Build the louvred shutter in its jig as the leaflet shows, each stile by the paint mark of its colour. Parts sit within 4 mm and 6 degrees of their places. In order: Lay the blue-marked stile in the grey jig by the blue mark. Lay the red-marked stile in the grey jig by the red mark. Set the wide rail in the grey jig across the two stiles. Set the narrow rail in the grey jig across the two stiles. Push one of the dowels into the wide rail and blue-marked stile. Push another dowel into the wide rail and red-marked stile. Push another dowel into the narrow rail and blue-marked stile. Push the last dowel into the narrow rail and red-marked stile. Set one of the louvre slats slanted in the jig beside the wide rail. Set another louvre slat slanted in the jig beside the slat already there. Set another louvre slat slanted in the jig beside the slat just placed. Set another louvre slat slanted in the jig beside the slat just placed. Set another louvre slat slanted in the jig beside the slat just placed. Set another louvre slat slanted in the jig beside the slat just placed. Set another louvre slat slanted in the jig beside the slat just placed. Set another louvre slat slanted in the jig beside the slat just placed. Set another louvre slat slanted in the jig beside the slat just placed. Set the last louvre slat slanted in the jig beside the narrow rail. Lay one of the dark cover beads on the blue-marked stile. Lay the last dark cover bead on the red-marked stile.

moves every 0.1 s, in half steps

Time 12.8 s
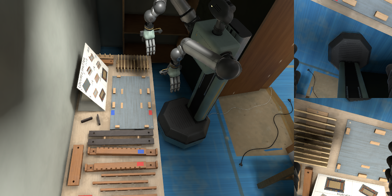C554 R518745539500600499537499407126t500425645i523574647m500574647r477574647e540665611 L558759473501600500464500593126t500576645i523426647m500426647r477426647e605667418

R503498501 L503498501
R503496501 L503500501
R503490501e498492497 Le493498499
R503482501e498482497 Le490492499
R502474499e498474497 L502500499e486486499
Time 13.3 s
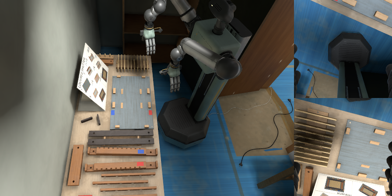C554 R518743540500600499537499407126t500425645i523574647m500574647r477574647e541664611 L558759473501600500464500593126t500576645i523426647m500426647r477426647e604666418

R503468501e496470497 Le483484498
R503464501e496466497 Le482482496
R503462501e498462497 Le480482497
R503460501e498462497 Le480482497
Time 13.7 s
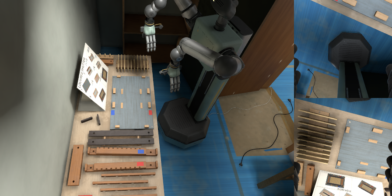C554 R518735540500600499537499407126t500425645i523574647m500574647r477574647e541656611 L558759473501600500464500593126t500576645i523426647m500426647r477426647e601662417

R503462501e498464497 Le481482499
R502466499e498468497 Le484484500
R502472499e498474497 Le486488499
R504480500e498480497 Le488492500
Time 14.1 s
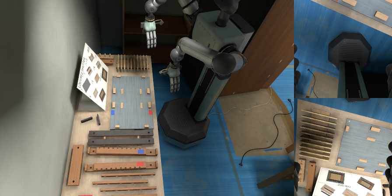C554 R518728539500600499537499407126t500425645i523574647m500574647r477574647e540649611 L558760473501600500464500593126t500576645i523426647m500426647r477426647e598659417

R504488500e498488497 L503496501
R503494501e498496497 L503496501
hold
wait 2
R501496502
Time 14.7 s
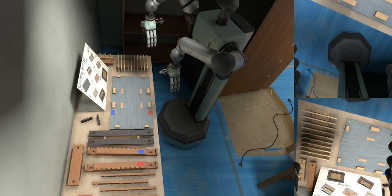C554 R518727540500600499537499407126t500425645i523574647m500574647r477574647e540647611 L558759473501600500464500593126t500576645i523426647m500426647r477426647e597658417

R498496505
R497496511499504503500
R491494517500506504500
R486492524500506504500e511494512
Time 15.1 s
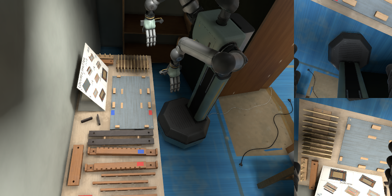C554 R516726542499600499535499406126t500425645i523574647m500574647r477574647e541647613 L558759473501600500464500593126t500576645i523426647m500426647r477426647e597658417

R483492530500508504500e516492516
R481490536499508507500e517494523
R479488544499510507500e520496528
R475486550499512507500e524496530
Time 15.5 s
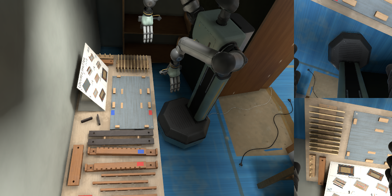C554 R512724549495600499529500404126t500425645i523574647m500574647r477574647e546646618 L558759473501600500464500593126t500576645i523426647m500426647r477426647e597658417

R474486556499514507500e526498534
R475488562498516508500e529500536
R475488566498516508500e532502542
R478490572498516508500e532504542
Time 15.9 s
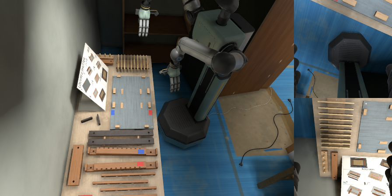C554 R505722563489599498518500402126t500425645i523574647m500574647r477574647e552646628 L558759473501600500464500593126t500576645i523426647m500426647r477426647e597658417

R480492575498518508500e534508545
R484496578495518507500e537512546 L502500499
R486500578494518506500e539518549
R490504577494516506500e536522549
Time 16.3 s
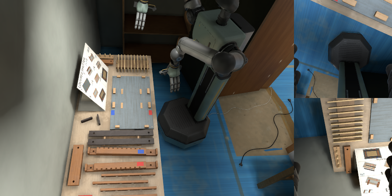C554 R501721579484599495505496400126t500425645i523574647m500574647r477574647e561650639 L558759473501600500464500593126t500576645i523426647m500426647r477426647e597658417

R494510576493516504500e536528549
R497518573492516502500e533534548
R501526568490514503500e532540546
R503532560489512501500e530546545
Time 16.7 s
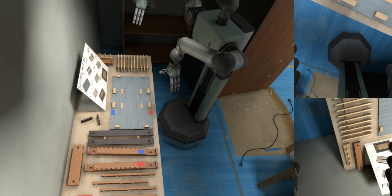C554 R499726595481598490494489401126t500425645i523574647m500574647r477574647e569658650 L558759473501600500464500593126t500576645i523426647m500426647r477426647e597658417

R508538551488512500500e523552542
R510546543487510498500e519556538
R513552532489508497500e514558533
R512556521488508495500e508558527
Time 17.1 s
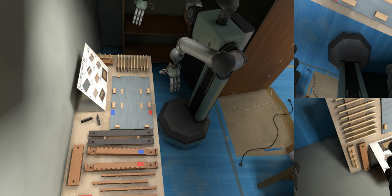C554 R500736605481597482486479403126t500425645i523574647m500574647r477574647e574671659 L558759474501600500464500593126t500576645i523426647m500426647r477426647e597658417

R512560509487508493500e502562524
R513562499487508493500e496562518
R515562490489508492500e492560514
R515562482490508490500e484560509
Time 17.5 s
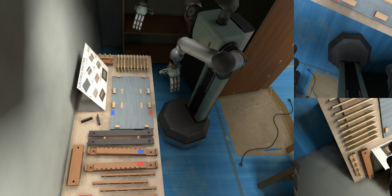C554 R502749605485595474479471407126t500425645i523574647m500574647r477574647e574684664 L557759473501600500464500593126t500576645i523426647m500426647r477426647e597658416

R516560475490506490500e479562503
R516558466492504490500e475560500
R514554460494502490500e469554497
R514552456494500490500e466546492
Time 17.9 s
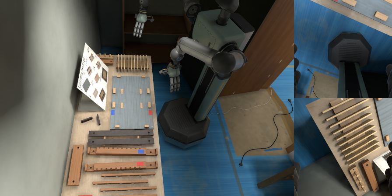C554 R505762598492594468473467409126t500425645i523574647m500574647r477574647e570696664 L558759473501600500464500593126t500576645i523426647m500426647r477426647e597658416

R513548454495500491500e464538488
R515544453498498492500e462534485
R514538451501496493500e458530482
R514534456503494494500e459526479
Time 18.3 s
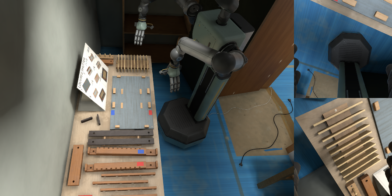C554 R507773588499594466473467410126t500425645i523574647m500574647r477574647e562703661 L558759473501600500464500593126t500576645i523426647m500426647r477426647e597658417

R512530459504494495500e458516478 Le497500502
R511526462504492495500e458510478
R510522465507492496500e456502474 Le499500503
R510520469510494497500e458500473
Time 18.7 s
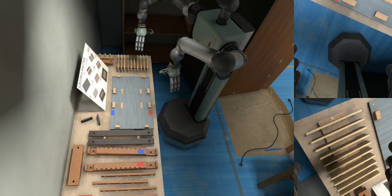C554 R509779580505595470476472407126t500425645i523574647m500574647r477574647e554705657 L557759473501600500464500593126t500576645i523426647m500426647r477426647e597657417

R508516477512494500500e463494475
R506516483512494500500e466490476
R505512488512494500500e470486475
R503510494513494502500e471484477
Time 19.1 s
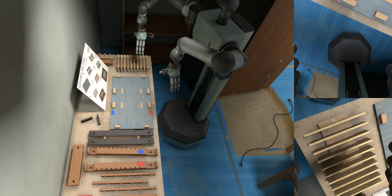C554 R510783576506597478480480404126t500425645i523574647m500574647r477574647e547703651 L558760473501600500464500593126t500576645i523426647m500426647r477426647e597657417

R501506497513496502500e474478478
R500504500511496503500
R497502504511496503500e480480481
R499502507511498503500
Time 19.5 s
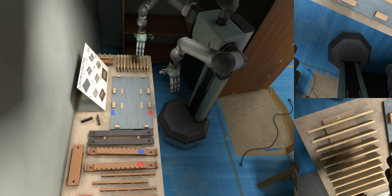C554 R509784577505599487484488402126t500425645i523574647m500574647r477574647e542699648 L558759473501600500464500593126t500576645i523426647m500426647r477426647e597658417

R498500508511498503500e484478484
R498500508511498503500
R496496509509500504500e488478482
R498496508509500504500e490478485
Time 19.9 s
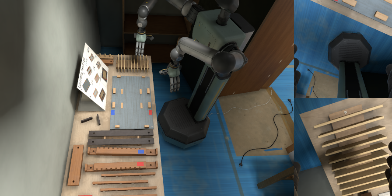C554 R508785579502600495485495401126t500425645i523574647m500574647r477574647e540695645 L557759473501600500464500593126t500576645i523426647m500426647r477426647e597658417

R498496508506500503500
R499498507505498502500
R500498504e494490494
R501496502503500501500e494488494
